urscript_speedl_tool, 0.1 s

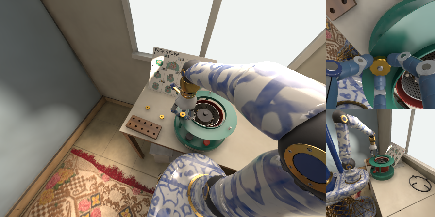R 93 508 311, 0 100 -1, 99 1 11, 24, tips 0 -20 146, 17 9 147, -18 9 147. Base. Camera 1515, 0 83 56, 100 1 0

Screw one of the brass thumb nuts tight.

speedl(in_tool([0.002, -0.006, -0.012, -0.01, -0.01, -1.28]), a=5)
rq_move(209)
set_thumb([0.000, -0.012, 0.002])
set_index([0.003, 0.010, 0.001])
set_middle([0.000, 0.000, 0.000])
set_base([0.000, 0.000, 0.00])
